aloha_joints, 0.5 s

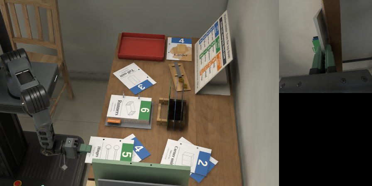R joints 54 75 113 -55 -94 -97, 422 -239 11, 100 2 -1, -1 0 -100, 4. Torso joints 520. Base. Camera 769 -1220 1464, -8 68 -73, 99 11 0
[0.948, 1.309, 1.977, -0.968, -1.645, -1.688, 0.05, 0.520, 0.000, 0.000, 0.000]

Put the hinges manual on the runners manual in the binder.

[0.878, 1.065, 2.169, -0.897, -1.624, -1.642, 0.01, 0.520, 0.000, 0.000, 0.000]
